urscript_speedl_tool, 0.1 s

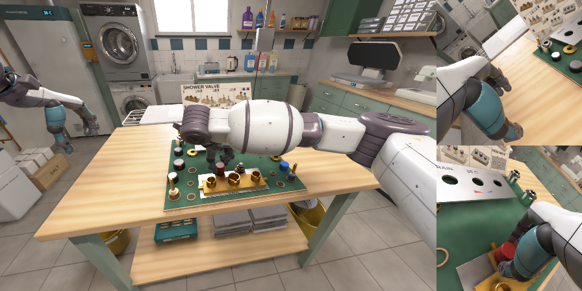R 9 407 483, 0 100 0, 68 -1 73, 25, tips 22 26 153, 22 90 154, 9 55 92. L -411 246 419, 0 100 1, 0 1 -100, 75, tips 21 -11 154, 30 -105 155, 6 -106 154. Base. Head -10 33. Camera 482, 0 55 84, 100 0 0

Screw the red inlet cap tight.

speedl(in_tool([0.024, -0.002, -0.008, 0.03, 0.04, -0.60]), a=5) # right
rq_move(201) # right
set_thumb([0.000, 0.000, 0.000]) # right
set_index([0.000, 0.000, 0.000]) # right
set_middle([0.000, 0.000, 0.000]) # right
speedl(in_tool([0.000, 0.000, 0.000, 0.00, 0.00, 0.00]), a=5) # left
rq_move(94) # left
set_thumb([0.000, 0.000, 0.000]) # left
set_index([0.000, 0.000, 0.000]) # left
set_middle([0.000, 0.000, 0.000]) # left
set_base([0.000, 0.000, 0.00])
set_head([0.00, 0.00])
